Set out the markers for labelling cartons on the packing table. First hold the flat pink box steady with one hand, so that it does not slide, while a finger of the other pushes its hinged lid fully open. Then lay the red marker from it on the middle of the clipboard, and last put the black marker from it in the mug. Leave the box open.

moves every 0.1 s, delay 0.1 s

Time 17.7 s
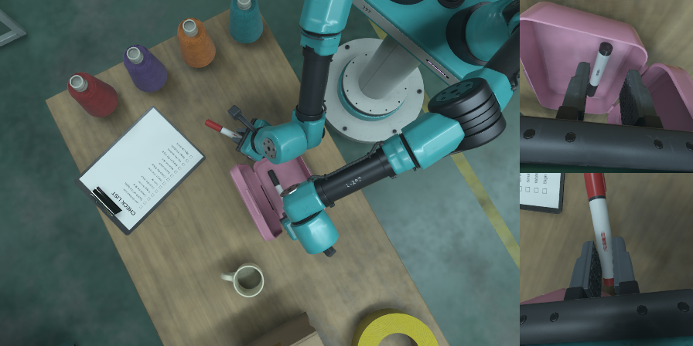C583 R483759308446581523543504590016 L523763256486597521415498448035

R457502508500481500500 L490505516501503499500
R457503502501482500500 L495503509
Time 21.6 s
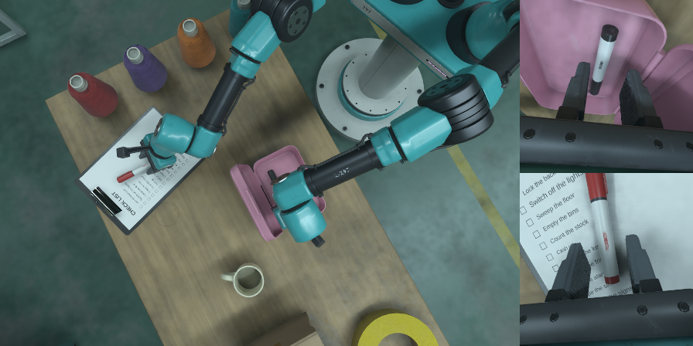C583 R420774291449582474455500589041 L519767262488597523412500452035

R504470503 L501523501500501500500
R509463505 L500520500
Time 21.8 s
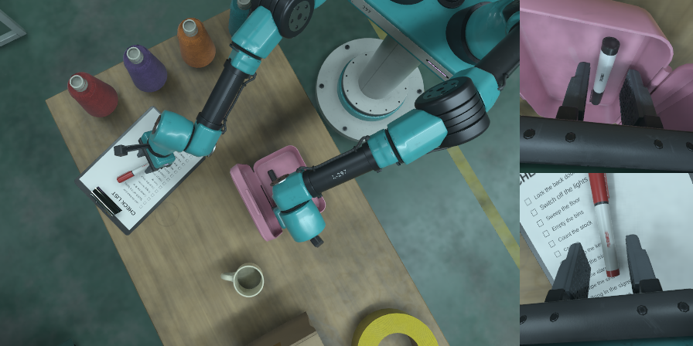C583 R421769292449582474455500589041 L520772262488597523411500454035

R513462506 L500513499
R513463506 L500507500
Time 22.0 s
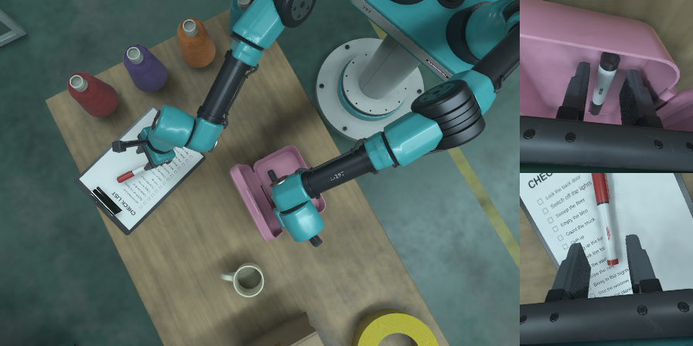C583 R423760293449582474455500589041 L520776262488597523411500454035

R511470506
R508477505
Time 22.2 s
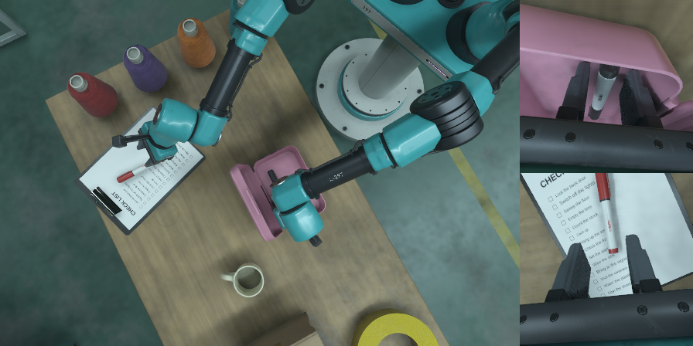C583 R425753294449582474455500589041 L520777262488597523411500454035

R506484503
R503492501
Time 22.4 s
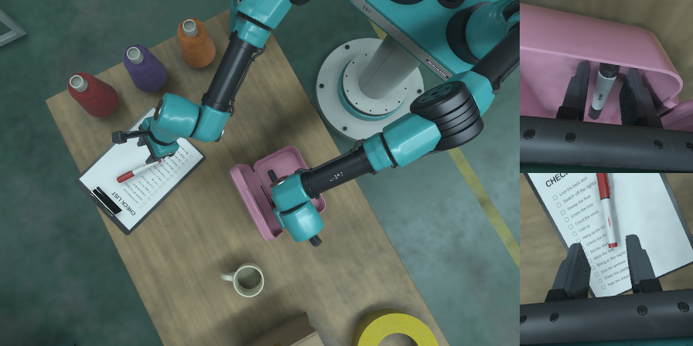C583 R427748295449582474455500589041 L520777262488597523411500454035

R501498500
hold
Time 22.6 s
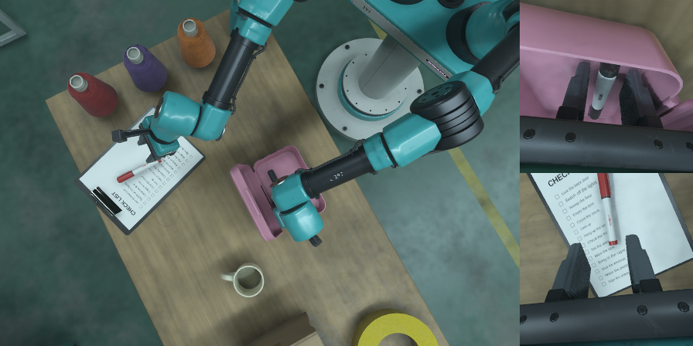C583 R428747295449582474455500589041 L520777262488597523411500454035

hold
L500500500500500500465
hold
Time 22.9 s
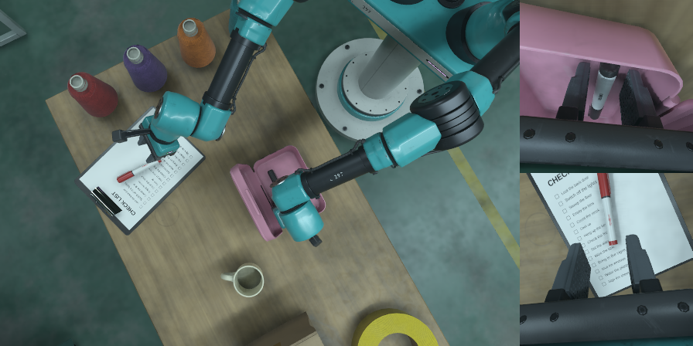C583 R428747295449582474455500589041 L520777262488597523411500454035

hold
hold
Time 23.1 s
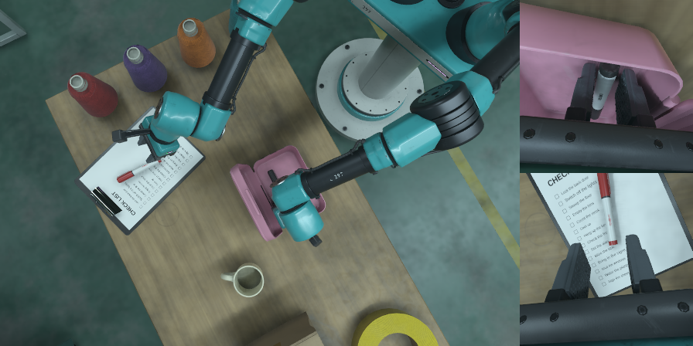C583 R428747295449582474455500589041 L520777262488597523411500454021

hold
hold
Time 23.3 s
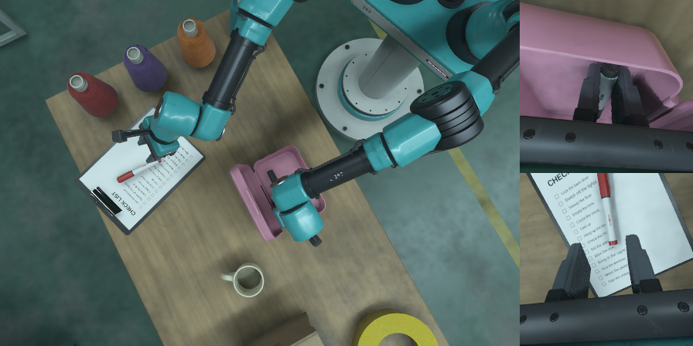C583 R428747295449582474455500589041 L520777262488597523411500454016

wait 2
L500491500
L500481500
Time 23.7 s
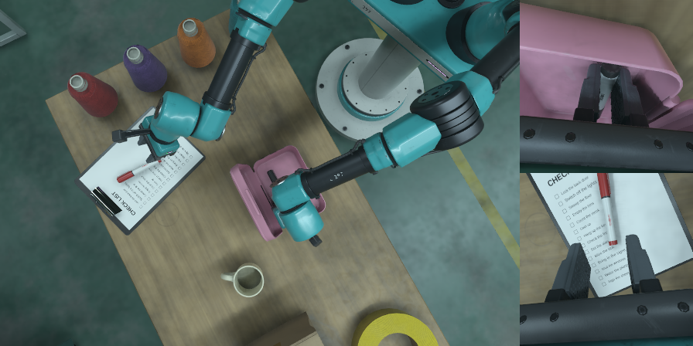C583 R428747295449582474455500589041 L520777262488597523411500454016

L500470498499501500500
L500464496498502501500
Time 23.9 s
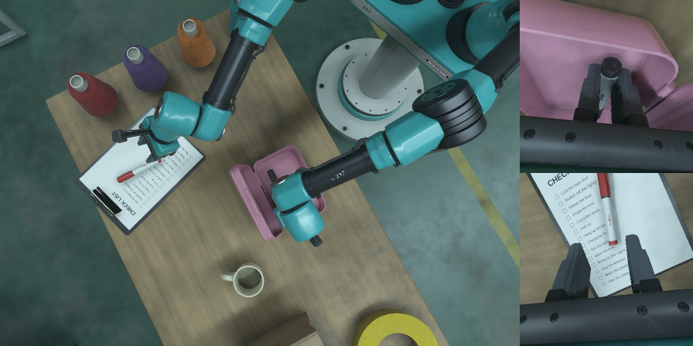C583 R428747295449582474455500589041 L520771262488597523411500454016

L501467489493506503500
L502475483488509504500
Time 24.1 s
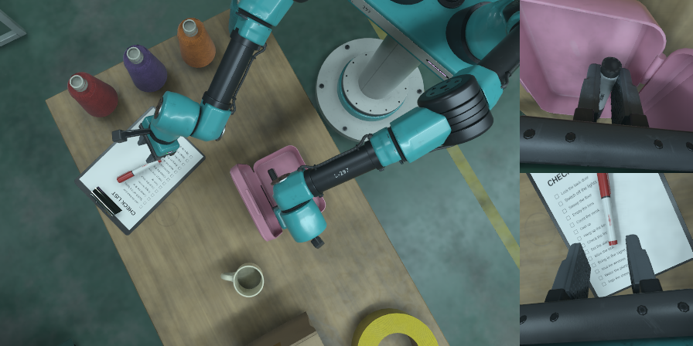C583 R428747295449582474455500589041 L520765261488597521411499455016

L501481481486510504500
L501483480486511504500
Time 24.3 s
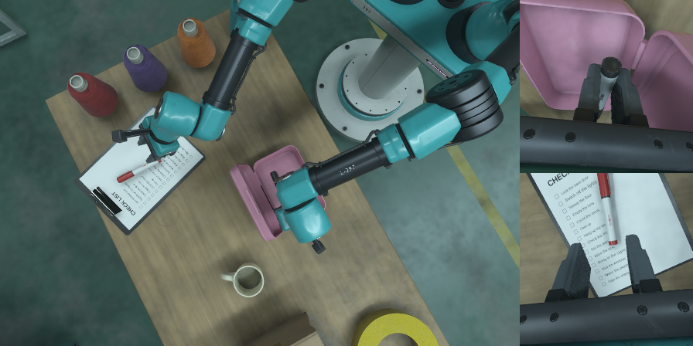C583 R428747295449582474455500589041 L520758256486598511407491464016

L501485479486511504500
L501485479485511505500
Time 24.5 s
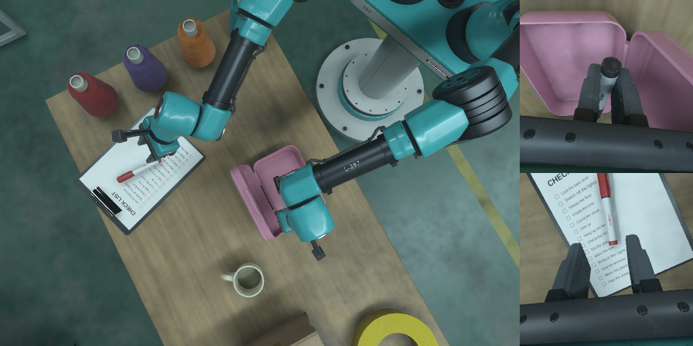C583 R428747295449582474455500589041 L520756253484599504405486471016

L501486480485511505500
L502484480485511505500
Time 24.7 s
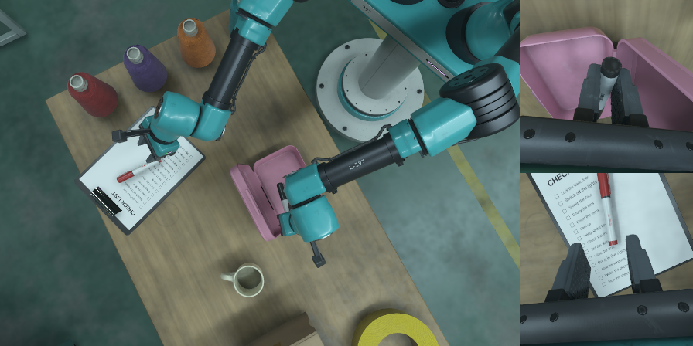C583 R428747295449582474455500589041 L521752249481598495404480481016

L501485481486511505500
L501485480486510505500
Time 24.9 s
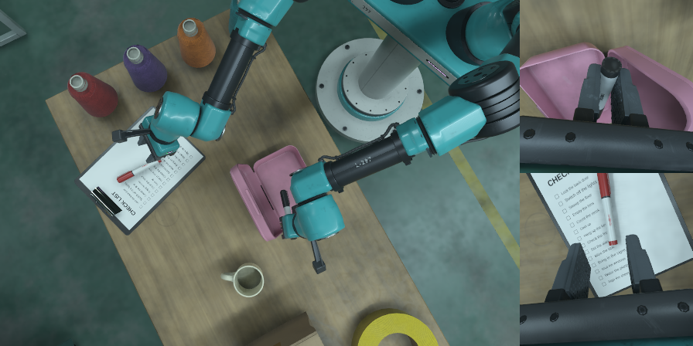C583 R428747295449582474455500589041 L521749244476596486404475492016

L501485479486510505500
L500484480486511505500
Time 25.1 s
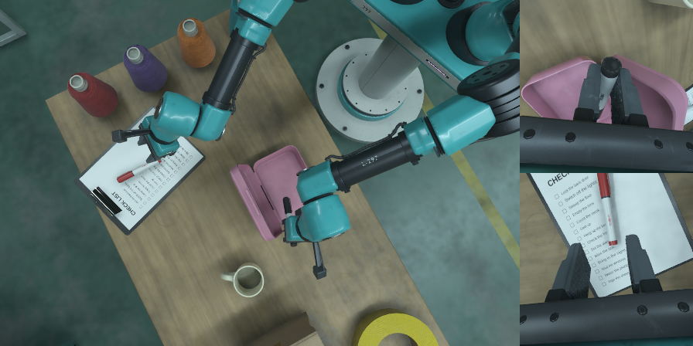C583 R428747295449582474455500589041 L521745239470592476405470505016

L499484480486511504500
L498484481486511505500
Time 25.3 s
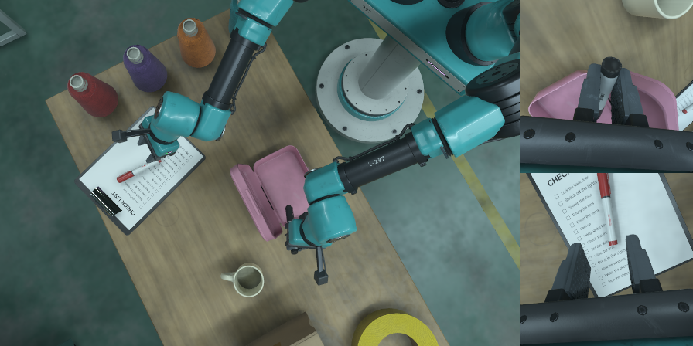C583 R428747295449582474455500589041 L521742235466589470406469514016

L496485481485511505500
L495485480485511505500
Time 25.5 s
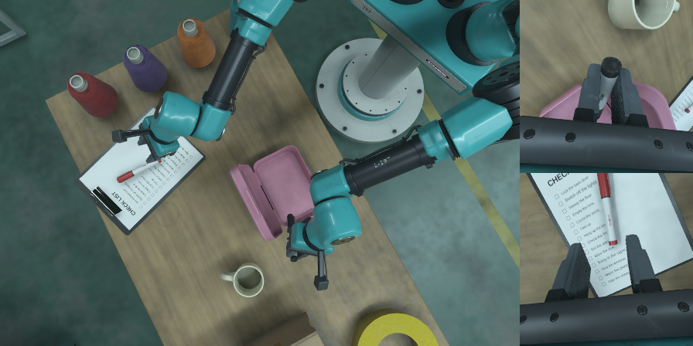C583 R428747295449582474455500589041 L521739231460585464409468525016

L494486481486510505500
L492486481486511505500
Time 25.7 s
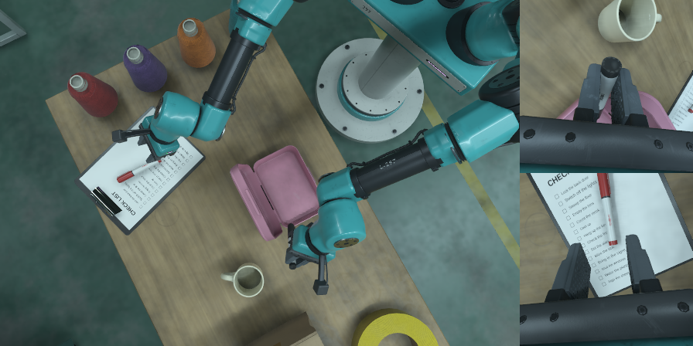C583 R428747295449582474455500589041 L520735227454579458412468536016

L489486480486511505500
L487487481486510505500
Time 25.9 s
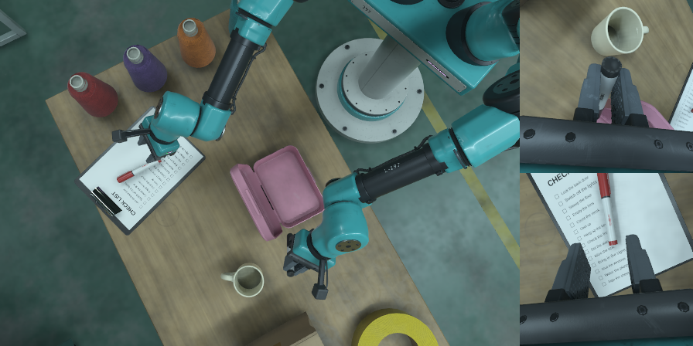C583 R428747295449582474455500589041 L518732223448572454417470547016

L484489482486510505500
L481490484487510505500
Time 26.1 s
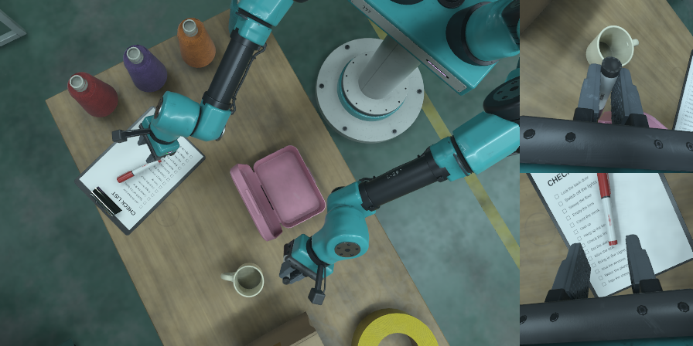C583 R428747295449582474455500589041 L515729219442566451422473556016

L474492484488510505500
L465493483487510505500
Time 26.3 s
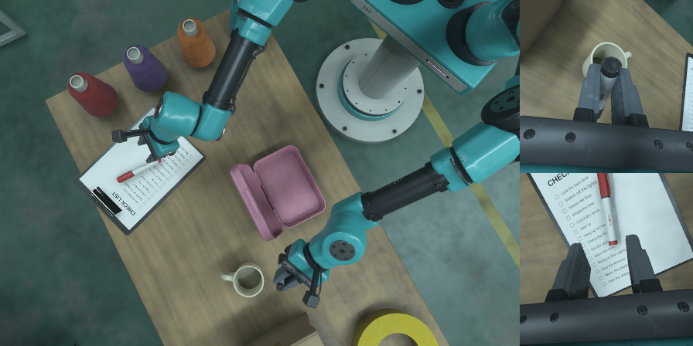C583 R428747295449582474455500589041 L511727216437559450427477564016

L462494483487510505500
L465494485488509505500
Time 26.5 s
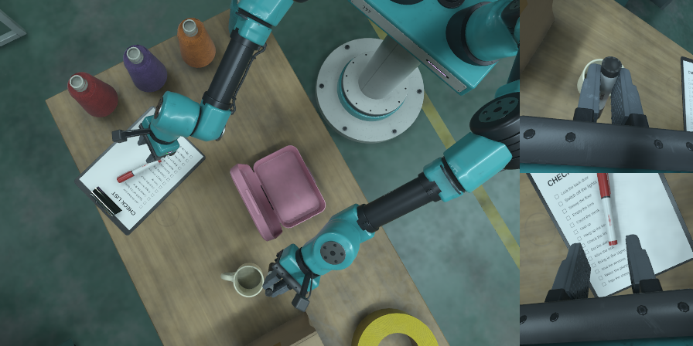C583 R428747295449582474455500589041 L504726212431552449433481572016

L471496487490507504500
L478497490493505503500
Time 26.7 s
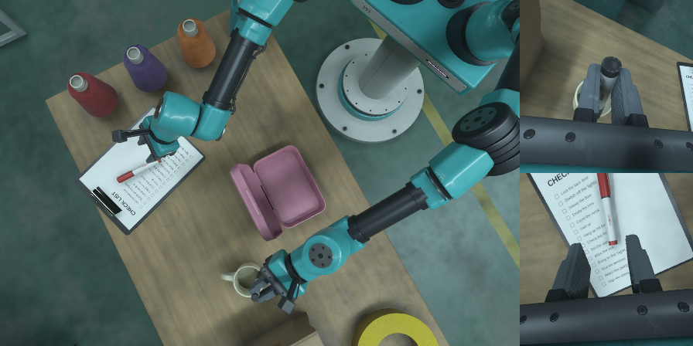C583 R428747295449582474455500589041 L497725209426546450439486578016

L487497494496503502500
L494498497
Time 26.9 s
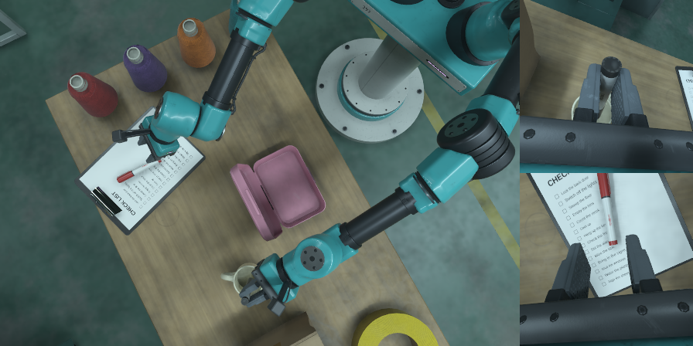C583 R428747295449582474455500589041 L491724207423541451443489581016

hold
L499500499500500500500
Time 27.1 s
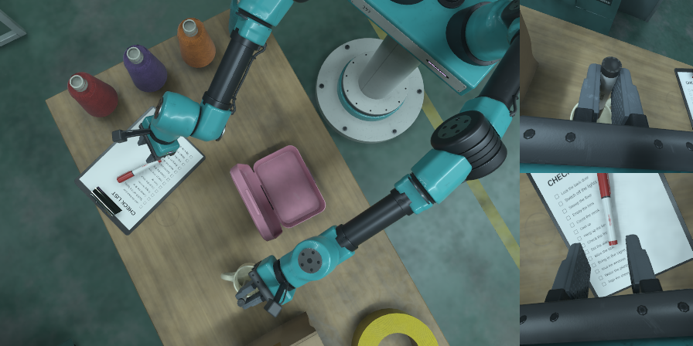C583 R428747295449582474455500589041 L491724207422540451443490582016

L500500500
hold
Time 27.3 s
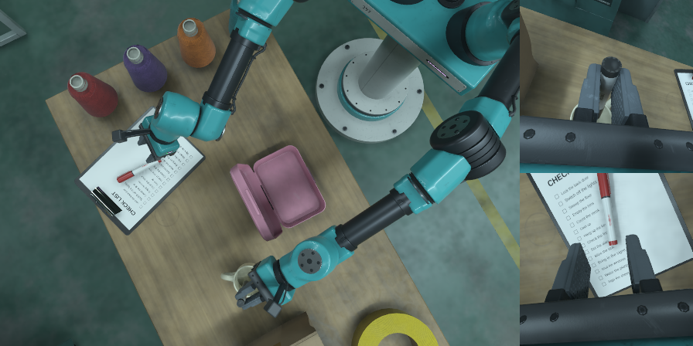C583 R428747295449582474455500589041 L490724207422540451443490582016

hold
L500506500
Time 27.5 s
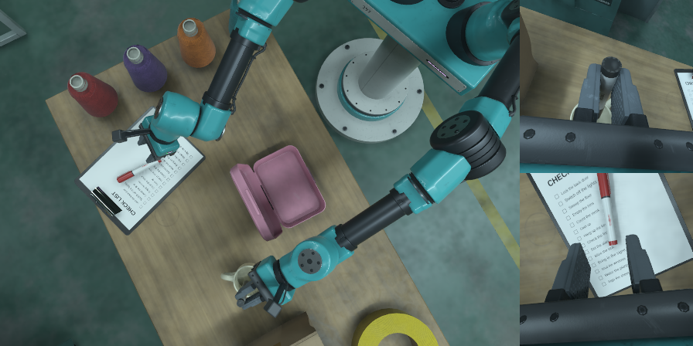C583 R428747295449582474455500589041 L490724207422540451443490582016

L500514500501500499500
L499525501502500498500
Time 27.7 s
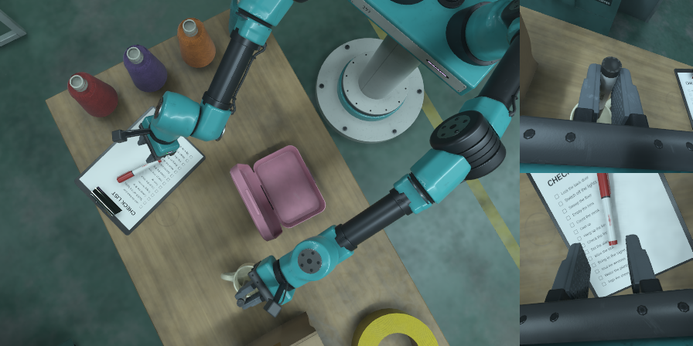C583 R428747295449582474455500589041 L490725207422540451443490582016

L499534502503500497500
L500538502503500497500
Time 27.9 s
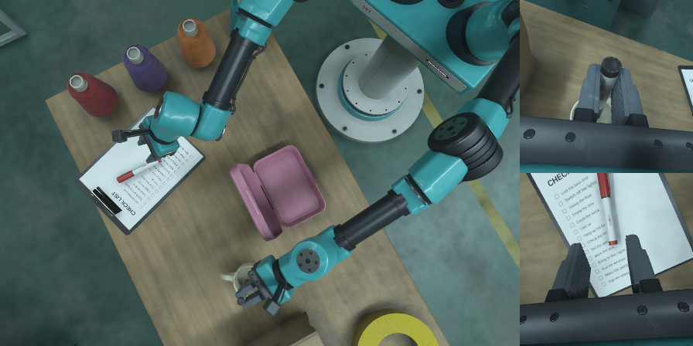C583 R428747295449582474455500589041 L490730207423542452443489582016

L500537502502500497500
L500531502502500497500
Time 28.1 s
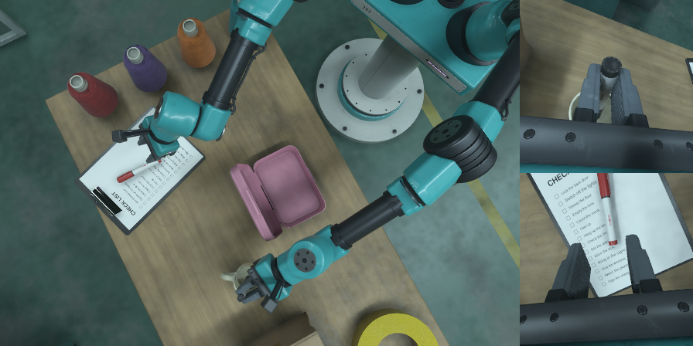C583 R428747295449582474455500589041 L490738207424545453443489581016

L500523502
L500515501501500499500
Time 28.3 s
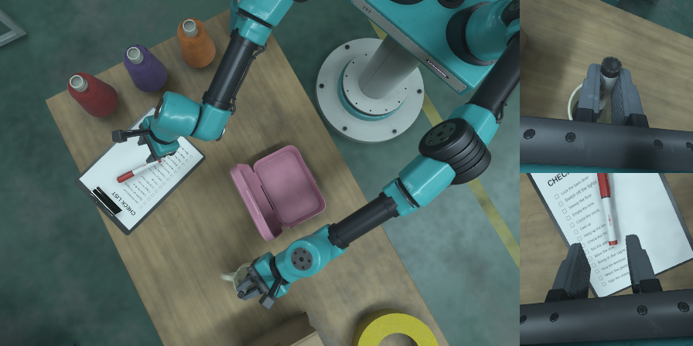C583 R428747295449582474455500589041 L490746208425547454443489581016

L501512501501500499500
L501509500
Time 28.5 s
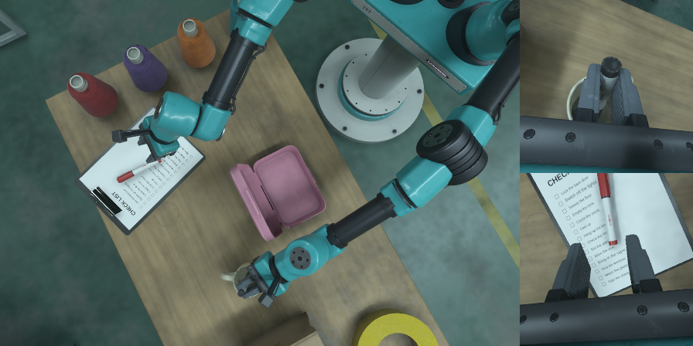C583 R428747295449582474455500589041 L490749208425548454443489581016

L500504500
hold
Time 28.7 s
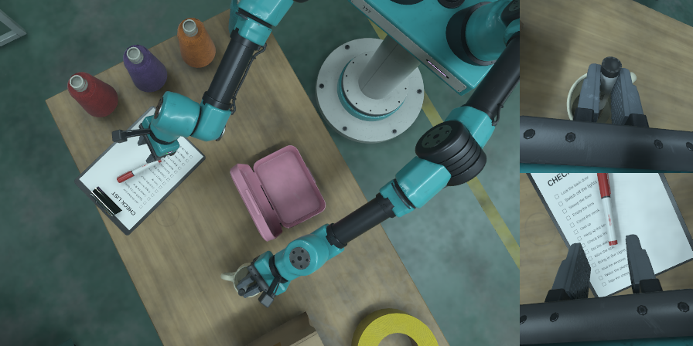C583 R428747295449582474455500589041 L490751208426549454443489581016

hold
L500500500500500500513
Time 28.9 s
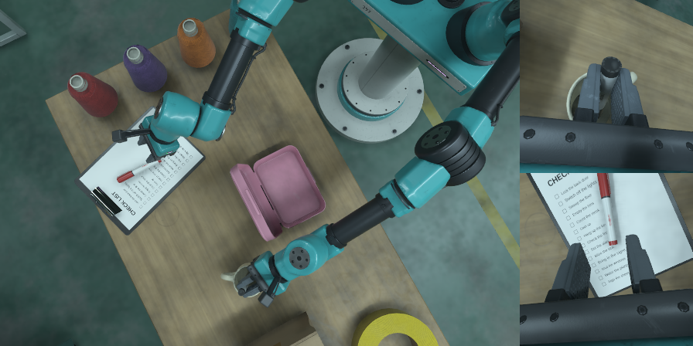C583 R428747295449582474455500589041 L490751208426549454443489581016

hold
hold
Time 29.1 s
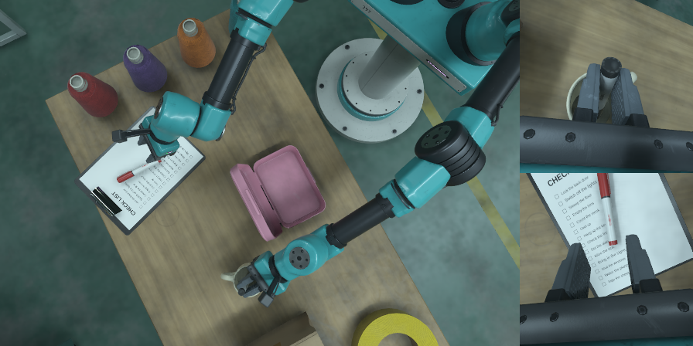C583 R428747295449582474455500589041 L490751208426549454443489581021

hold
hold
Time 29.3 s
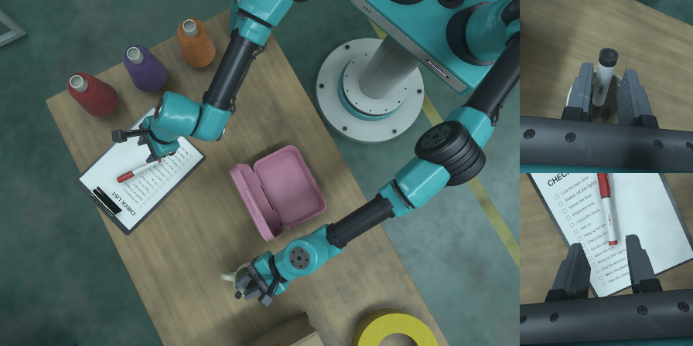C583 R428747295449582474455500589041 L490751208426549454443489581029

hold
L503495502501500500500
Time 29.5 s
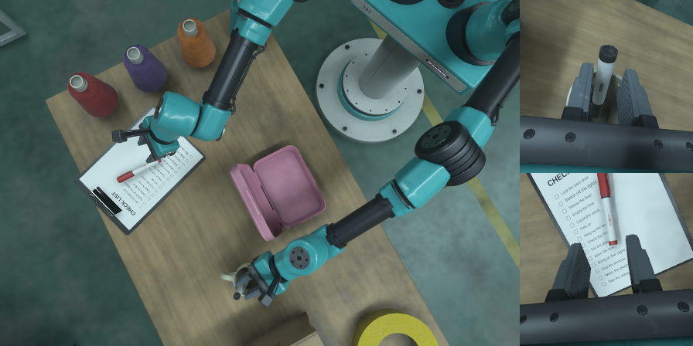C583 R428747295449582474455500589041 L490751208426549454443489581029

L507490503502501499500
L510483505502502499500
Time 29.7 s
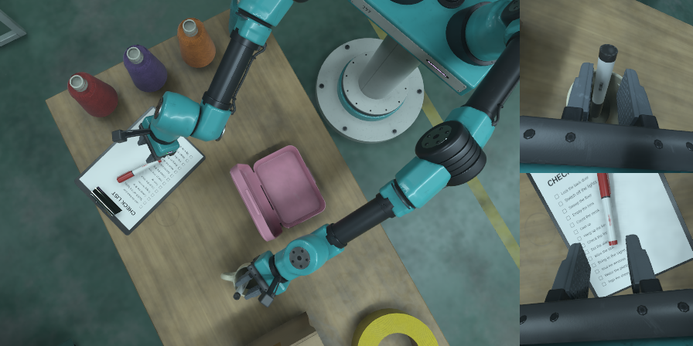C583 R428747295449582474455500589041 L491751208426549455443488581029

L514478507502503499500
L518471509503503499500
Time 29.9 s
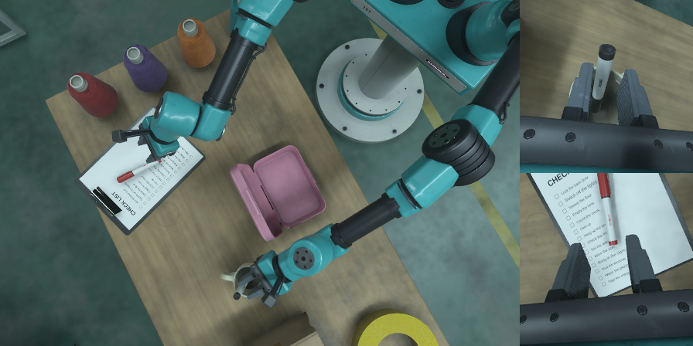C583 R428747295449582474455500589041 L493746210425551457444487582029

L521468510503503499500
L520468511502503500500
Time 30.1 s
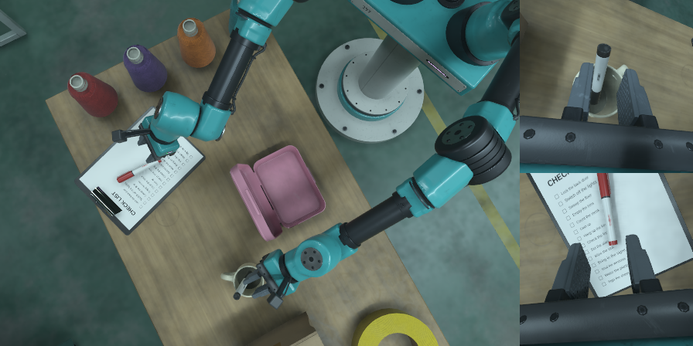C583 R428747295449582474455500589041 L497741211425552459445486583029

L519470510502503500500
L514479508
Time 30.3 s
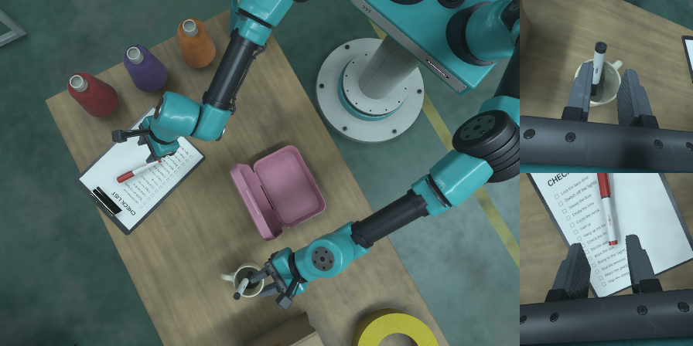C583 R428747295449582474455500589041 L502732214424553462448485584029

L510487505501501500500
L504494503
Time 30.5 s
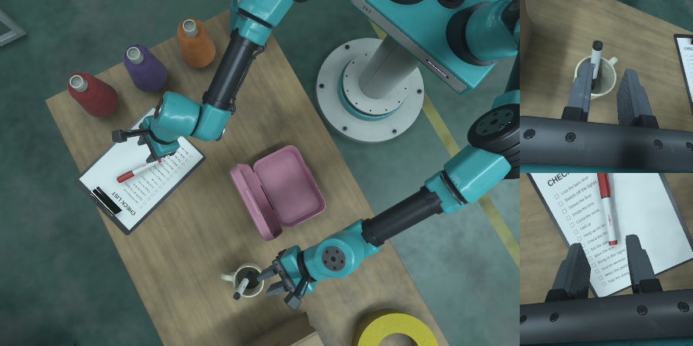C583 R428747295449582474455500589041 L504728215424553463448484584029

hold
hold
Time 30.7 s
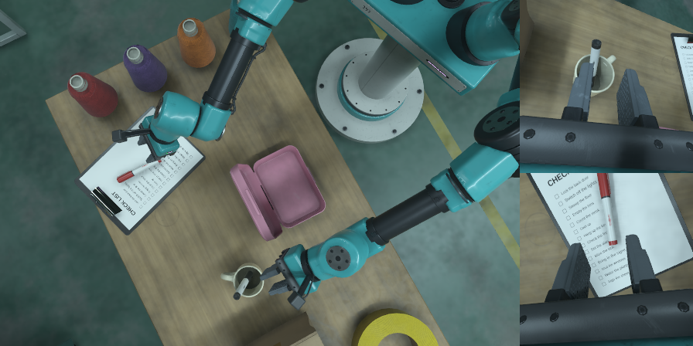C583 R428747295449582474455500589041 L505727216423553464449483584029

hold
hold
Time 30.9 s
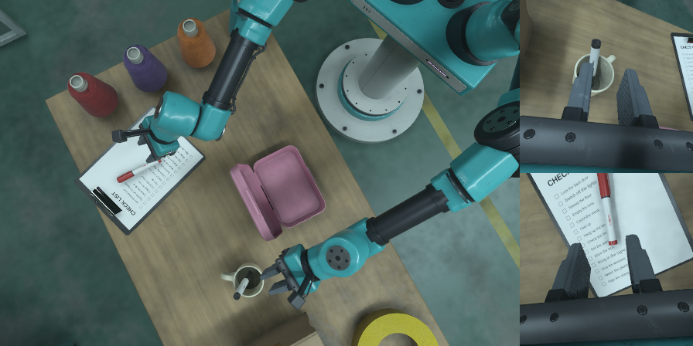C583 R428747295449582474455500589041 L505727216423553464449483584029

hold
hold
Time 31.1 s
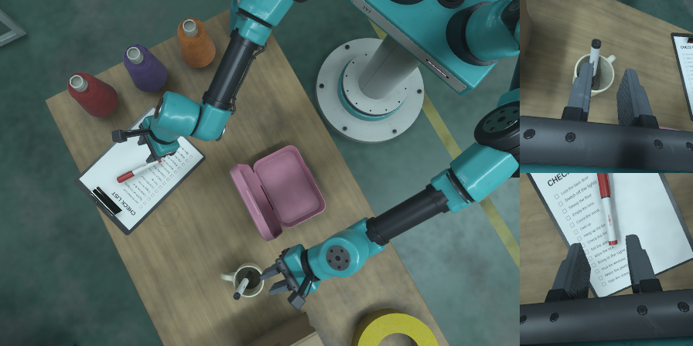C583 R428747295449582474455500589041 L505727216423553464449483584029

hold
hold
